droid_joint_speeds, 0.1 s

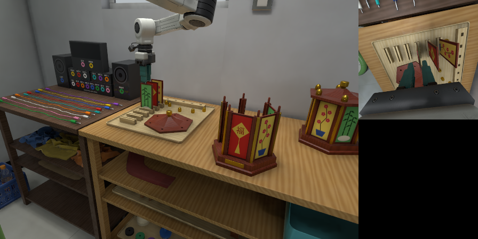R joints 44 74 -104 105 -109 81 -27, 723 85 178, 0 0 -100, 100 3 0, 22. Torso joints 535. Base. Camera -140 -536 415, 82 42 -39, 46 -89 3

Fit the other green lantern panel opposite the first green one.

[-0.01, -0.05, -0.05, -0.06, -0.05, -0.05, -0.02, 0.76, 0.000, 0.000, 0.000, 0.00]
